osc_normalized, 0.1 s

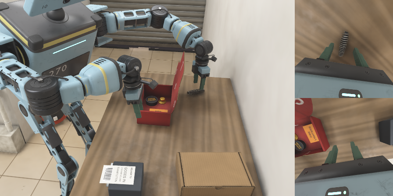R 499 31 159, 15 8 -98, 49 -87 1, 41. L 529 513 62, 1 -2 -100, 81 -59 1, 62. Base. Camera 1009 -603 799, -49 66 -58, 80 60 1

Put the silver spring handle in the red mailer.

[0.000, 0.000, 0.000, 0.000, 0.000, 0.000, 0.25, 0.000, 0.009, -0.089, 0.000, 0.000, 0.014, -0.12, 0.000, 0.000, 0.000]
